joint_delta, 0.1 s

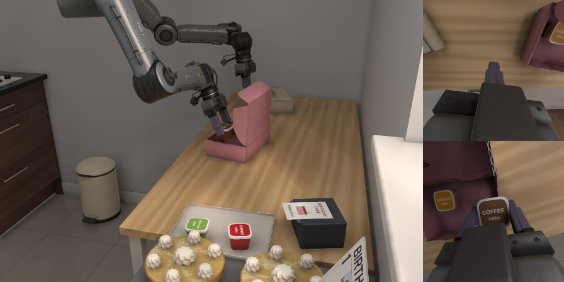R joints 18 18 -62 92 -15 -89 113, 406 -78 113, 32 -27 -91, -63 -78 0, 60. L joints 33 12 -10 60 -74 -69 37, 573 212 163, 12 -9 -99, -64 -77 0, 0. Torso joints 694. Base. Camera 110 -1399 648, 17 90 -39, 98 -19 -2

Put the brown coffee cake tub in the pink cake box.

R535442511410509522486497 L500500500500500500500501 B500500500
